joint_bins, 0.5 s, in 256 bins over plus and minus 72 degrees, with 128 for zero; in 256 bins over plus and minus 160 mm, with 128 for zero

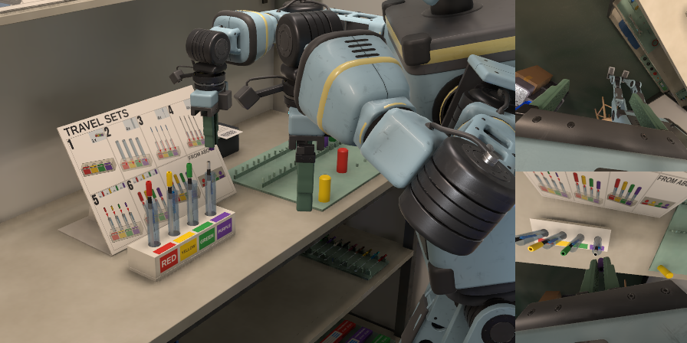R joints 102 43 -91 99 91 -90 70, 476 -216 235, -1 0 -100, -23 -97 0, 11. L joints 118 76 -76 134 -66 108 -117, 280 325 381, 0 0 -100, 0 -100 0, 110. Torso joints 502. Base. Camera 298 1267 807, 5 -92 -40, -100 -5 1

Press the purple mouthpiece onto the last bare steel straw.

128 124 128 124 128 128 128 0 128 128 128 128 128 128 128 255 128 128 128 128
